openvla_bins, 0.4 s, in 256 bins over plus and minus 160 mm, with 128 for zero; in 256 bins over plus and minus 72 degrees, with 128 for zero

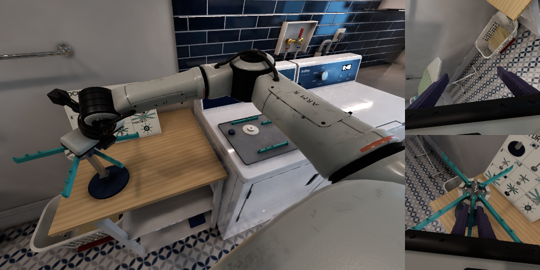R -345 45 461, -59 38 71, 43 -61 67, 22. L -622 269 111, -52 21 83, 75 58 33, 128. Base. Camera 483, 0 -74 -67

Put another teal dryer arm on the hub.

128 122 123 128 128 128 43 128 128 128 128 128 128 255 128 128 128
